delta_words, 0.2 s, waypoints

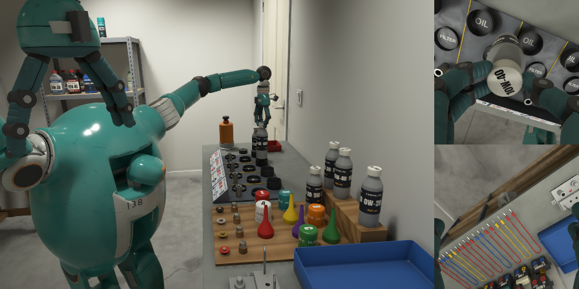R -180 80 359, 0 100 0, 50 0 86, 126, tips 0 -75 146, 12 74 147, -12 74 147. L 206 320 1367, -1 100 1, 36 1 -93, 27, tips 0 22 145, 12 -22 146, -12 -22 146. Base. Camera 572, -1 29 96, 100 4 0

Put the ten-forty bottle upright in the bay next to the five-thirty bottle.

R left 1 up 1 tipaway 0 L right 7 down 9 away 73 ccw 2 close 14t500484494i500511496m500513495 B500500500
